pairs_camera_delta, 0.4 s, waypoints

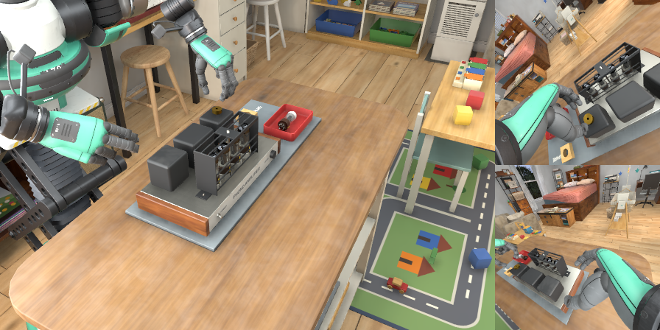R -250 -48 844, 24 16 96, 94 19 -27, 65, tips 15 7 124, 24 87 125, 6 87 125, -10 40 66, -22 39 60. L -81 -183 1137, 0 80 61, -87 -30 40, 38, tips 15 -20 124, 24 -73 125, 6 -74 125, -10 -40 66, -21 -39 60. Base. Camera 738, 0 -80 -60

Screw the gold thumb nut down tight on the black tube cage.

R: position x=+0 y=+0 z=+0 grip=+1 thumb thumb_x=+0 thumb_y=+0 thumb_z=+0 index index_x=+0 index_y=+1 index_z=+0 middle middle_x=+0 middle_y=+0 middle_z=+0 ring ring_x=+0 ring_y=+0 ring_z=+0 little little_x=+0 little_y=+0 little_z=+0 | L: position x=+1 y=+33 z=+26 grip=+1 thumb thumb_x=+0 thumb_y=+0 thumb_z=+0 index index_x=+0 index_y=+0 index_z=+0 middle middle_x=+0 middle_y=+0 middle_z=+0 ring ring_x=+1 ring_y=+0 ring_z=+0 little little_x=+0 little_y=+0 little_z=+0 | base forward=+0 left=+0 turn_left=+0.0
